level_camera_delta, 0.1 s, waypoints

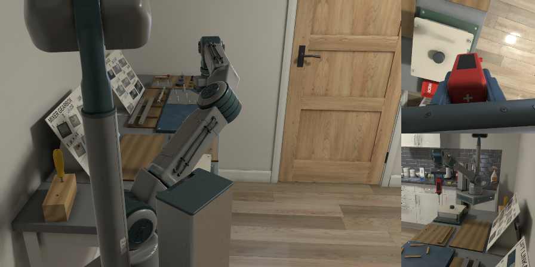R 37 546 1341, 0 100 -1, 95 0 31, 42. Base. Camera 842, 0 44 90, 100 -1 0

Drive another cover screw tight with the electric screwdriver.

R501505521501502499490
